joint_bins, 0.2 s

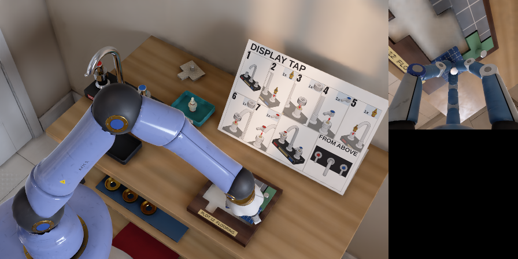R joints 37 33 -21 108 47 36 -30, 406 -362 53, 33 -2 -94, 45 -88 18, 9, tips 0 -12 144, 11 7 144, -12 7 144. Torso joints 489. Base. Camera -199 -572 1212, 51 32 -79, 53 -85 0

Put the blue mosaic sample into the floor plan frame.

127 129 127 127 127 129 130 0 128 128 128 128 128 128 128 128 128 128 128 128 128
